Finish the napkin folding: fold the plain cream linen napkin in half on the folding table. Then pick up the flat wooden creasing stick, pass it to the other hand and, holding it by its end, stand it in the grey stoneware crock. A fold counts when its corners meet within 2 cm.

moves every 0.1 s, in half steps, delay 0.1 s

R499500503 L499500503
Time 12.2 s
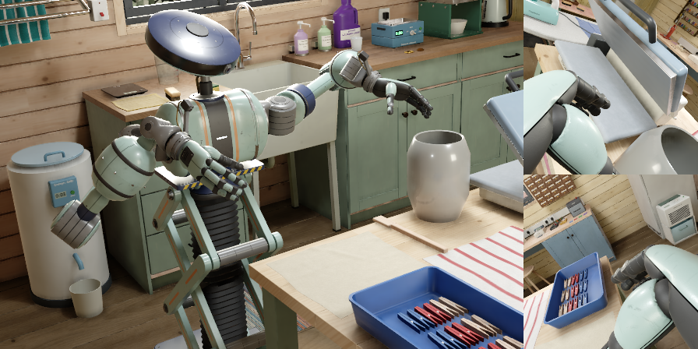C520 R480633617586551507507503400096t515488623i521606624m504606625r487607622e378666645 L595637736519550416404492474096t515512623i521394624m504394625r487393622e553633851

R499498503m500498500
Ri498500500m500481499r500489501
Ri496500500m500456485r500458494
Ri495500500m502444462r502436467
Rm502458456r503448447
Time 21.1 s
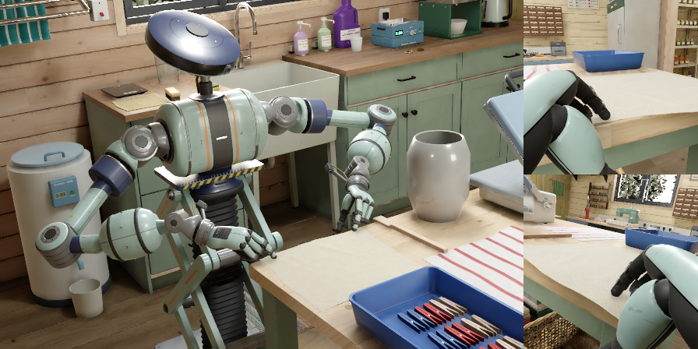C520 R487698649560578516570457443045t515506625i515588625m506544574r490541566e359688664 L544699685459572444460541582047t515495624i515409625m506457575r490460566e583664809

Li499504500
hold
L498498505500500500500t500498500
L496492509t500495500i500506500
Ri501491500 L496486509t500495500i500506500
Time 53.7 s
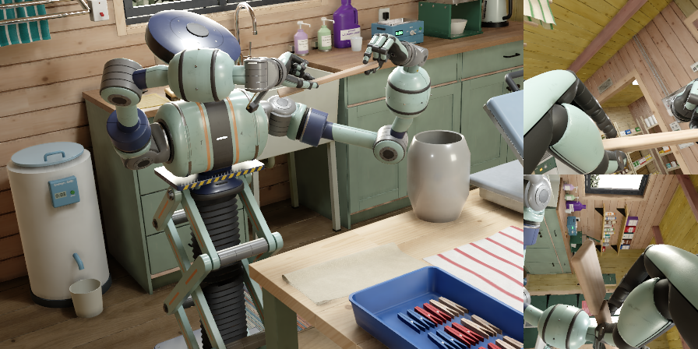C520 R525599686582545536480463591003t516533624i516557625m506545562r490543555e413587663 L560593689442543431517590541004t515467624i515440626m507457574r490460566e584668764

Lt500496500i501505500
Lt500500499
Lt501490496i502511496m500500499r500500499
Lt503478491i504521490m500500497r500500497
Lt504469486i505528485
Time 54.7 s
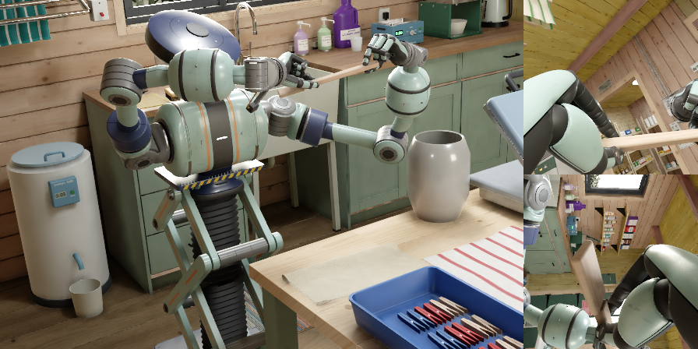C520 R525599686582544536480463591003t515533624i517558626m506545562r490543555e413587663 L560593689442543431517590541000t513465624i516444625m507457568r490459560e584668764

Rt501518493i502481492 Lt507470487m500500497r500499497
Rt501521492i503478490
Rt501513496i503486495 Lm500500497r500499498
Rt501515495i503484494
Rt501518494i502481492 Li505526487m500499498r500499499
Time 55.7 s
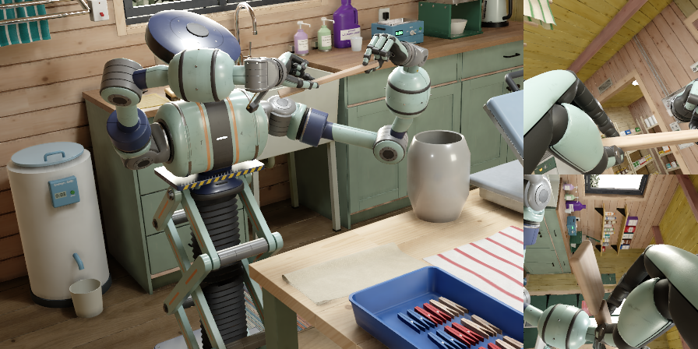C520 R525599686582544536480463591006t515531624i517559626m506545562r490543555e413587663 L560593689442543431517590541000t514465624i517443625m507456563r490457556e584668764

Ri500501500
Rt500498500i500503500 Lt508471487r500499499
Rt500493500i499508500m500499503r500499503
Rt500490500i499511500m500499504r500499505
Rt500489500i498512500m500500506r500499506
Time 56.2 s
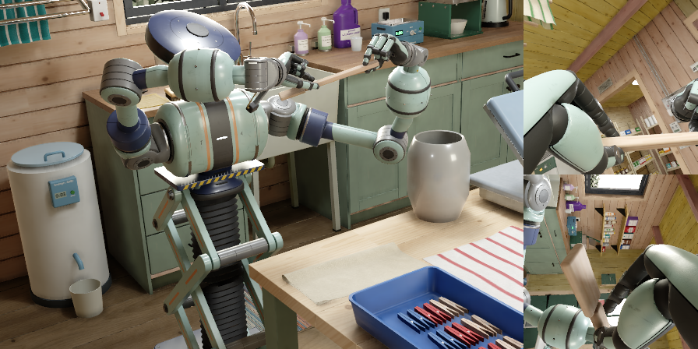C520 R525599686582544536480463591018t515523625i516568626m506544566r490542559e413587663 L560593689442543431517590541000t514465624i517443625m507456563r490457555e584668764

R497500504t500489500i499511500m500500506r500499506
Rt500491500i499509499m500500506r500499505
Rt500495500m500499505r500499504
Rt500499500
Rm500500502
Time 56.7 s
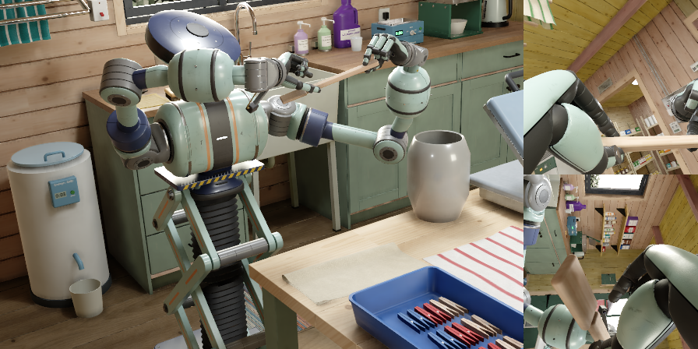C520 R525600686582544536480463591032t515514624i515579625m506544573r490541566e413587663 L560593689442543431518590541000t514465624i517443625m507456563r490457555e584668764

Rm500500501
Lt509471487
hold
hold
hold
R496498502
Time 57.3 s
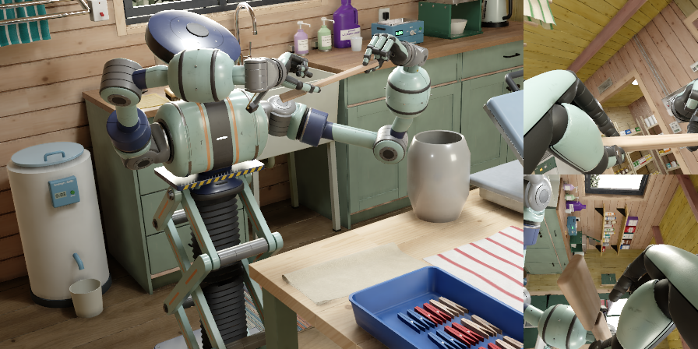C520 R525600686582544536480463591032t515514625i515579625m506544574r490541566e413587663 L560593689442543431518590541000t515465624i517443625m507456563r490457555e584668764

R488494499
R479488495
R465480489
R450476483
R443478478
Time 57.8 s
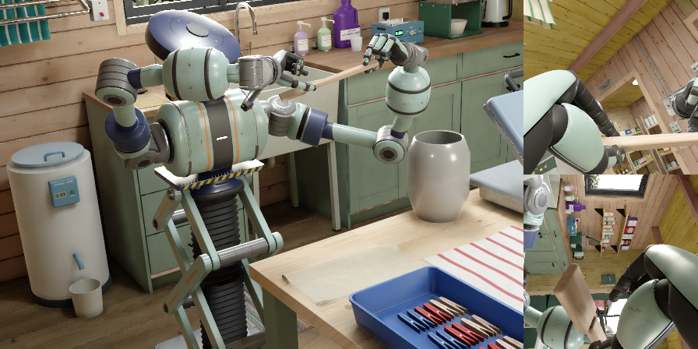C520 R520597683582544536480463591032t515514625i515579625m506544574r490541566e406586663 L560593689442543431517590541000t515465624i517443625m507456563r490457555e584668764

R440482475e475510491
R431488468e468514490 L502494504502498495500
R421494462e463520485 L508488503503496489500
R417498458e459524483 L515480503509494482500
R414500457e462524484 L520476503512490476500
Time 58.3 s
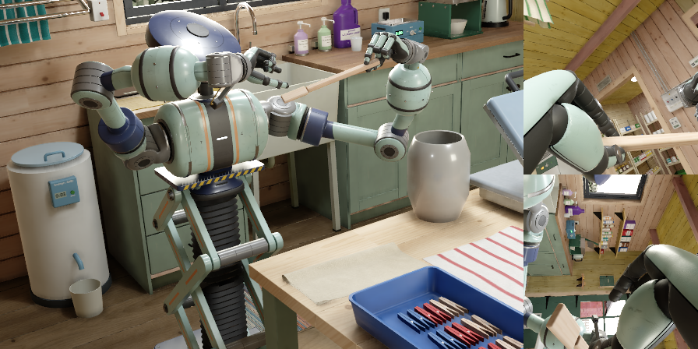C520 R501593674582544536480463591032t515514625i515579625m506544574r490541566e390589662 L562592689446548431522587543000t516465624i517443625m507456563r490457555e586662764

R423498461e470522486 L523472506513488473500
R436498468e482522487 L525472505515488472500
R455498478e496518488 L525472505514488470500
R471500488e507512487 L525472505514488470500
R487500496e516506487 L525474505515488472500
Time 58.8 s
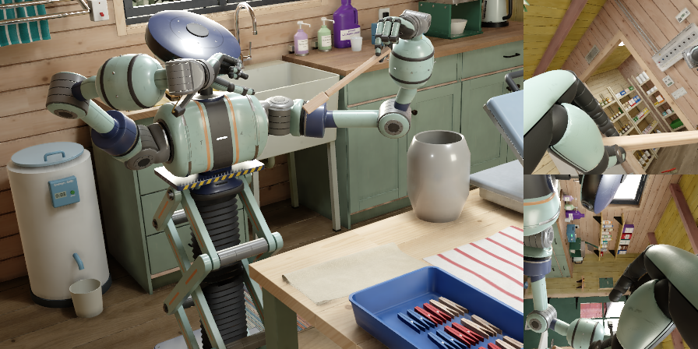C520 R484593663582544536480463591032t515514625i515579625m506544574r490541566e380593662 L571585690472570435539571559000t516465624i517443625m507456563r490457555e587642763

L527476504514488470500
L529478503514488470500
L531480504514488470500
L534482505514488470500
L536484504514488470500
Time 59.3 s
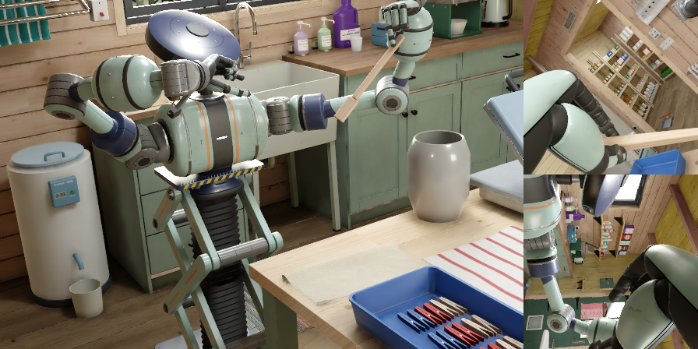C520 R483594663582544536480463591032t515514625i515579625m506544574r490541566e380593662 L581580691497582443547551571000t517465624i517443625m507456563r490457555e584625761

L538488503515488472500
R497498504 L540490504515488472500
L543492505514488470500
L547496505514488470500
L550498505514488470500
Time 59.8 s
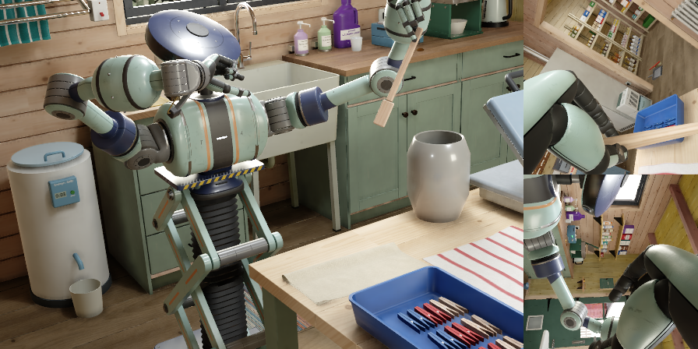C520 R483594663582544536480463591032t515514625i515579625m506544574r490541566e380593662 L596578692528586458549524584000t519465624i517443625m507456563r490457555e580613761

L549500504514488470500
L547500503512490471500
L543500505511490474500
L530500505509492482500t502471487
L518500504505496488500
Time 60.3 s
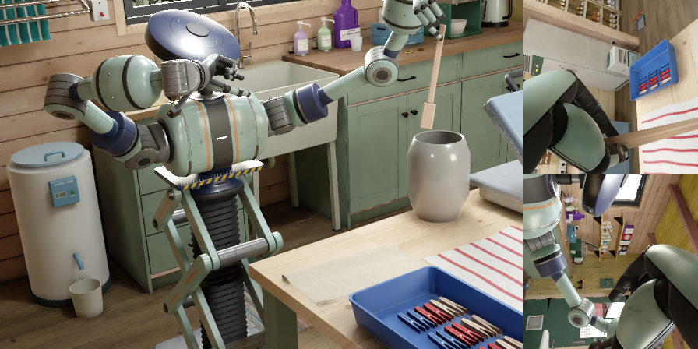C520 R483594663582544536480463591032t515514625i515579625m506544574r490541566e380593662 L609578693552581473544502590000t520465624i516443625m507456563r490457555e577607760

L506498503
L499498503501498497500
hold
hold
hold
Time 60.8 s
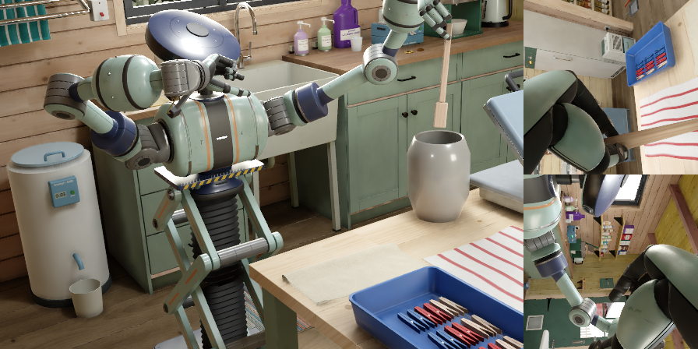C520 R483593663582544536480463591032t515514625i515579625m506544574r490541566e380593662 L611578694555580474543499590000t519465624i516443625m507456563r490457555e576606760

hold
hold
L495502503t501471487i505527486
hold
hold
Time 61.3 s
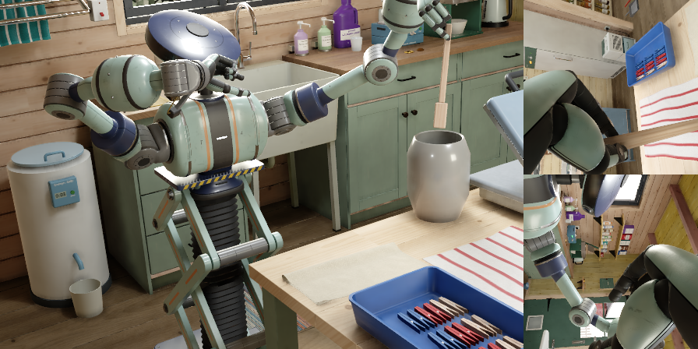C520 R483593663582544536480463591032t515514625i515579625m506544574r490541566e380593662 L611578693555580474543500590000t518465624i516443625m507456563r490457555e577607760

L497498504
hold
L494502505
L489512510
L485526515
L481542519498500501500
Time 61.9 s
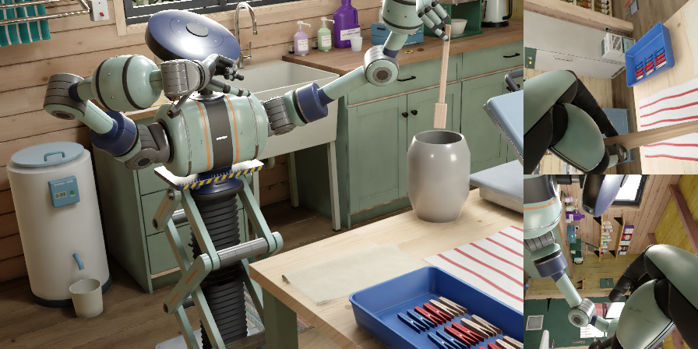C520 R483594663582544536480463591032t515514625i515579625m506544574r490541566e380593662 L609581695555580474543499590000t518464624i516443625m507456563r490457555e579611762

L481556519
L488568515t501472487
L495574507
L497578504e520560526
L499578503e516556530
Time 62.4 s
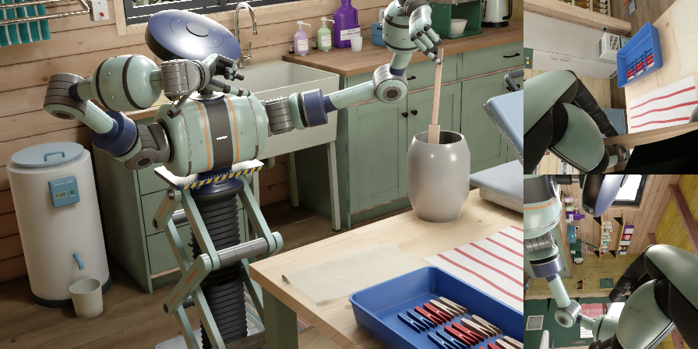C520 R483594663582544536480463591032t515514625i515579625m506544574r490541566e380593662 L606600697555579474543500590000t516464624i516443625m507456563r490457555e587628772

L499580503
L499578503
L499576503
L500578504
L498572505
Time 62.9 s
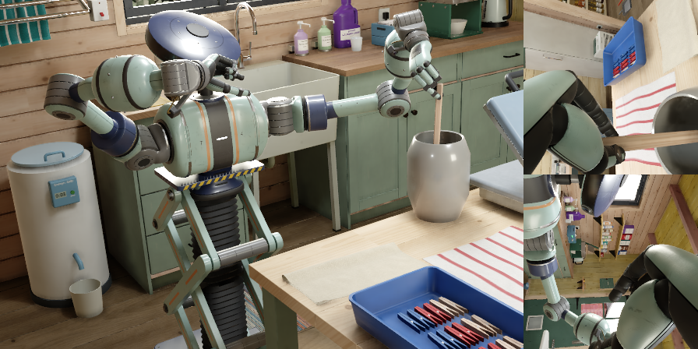C520 R483593663582544536480463591032t515514625i515579625m506544574r490541566e380593662 L606620697555580474543500590000t515464624i516443625m507456563r490457555e589642785

L497558504
L499540503
L499520503
hold
hold
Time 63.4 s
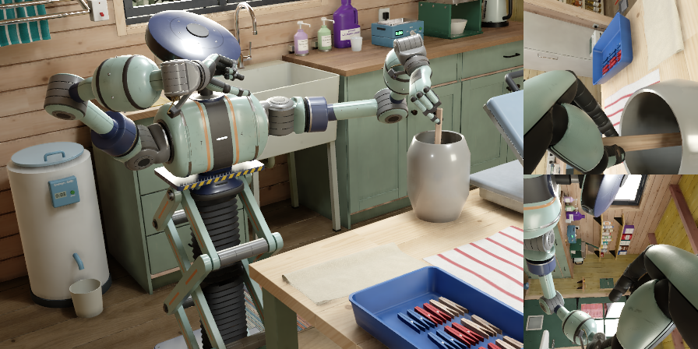C520 R483594663582544536480463591032t515514625i515579625m506544574r490541566e380593662 L606632697555580474543500590000t515464624i516443625m507456563r490457555e589646791

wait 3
L499498503
hold
L499498503
hold
L499498503
hold
L499502503
L499508503
L497510504
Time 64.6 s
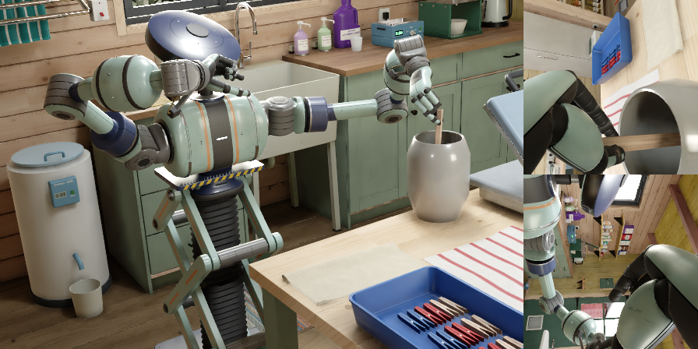C520 R483593663582544536480463591032t515514625i515579625m506544574r490541566e380593662 L606633697554580474543499590000t515464624i516443625m507456563r490457555e589646791

L497510504498500501500
L499510503
L499510503
L497508504
L497508504
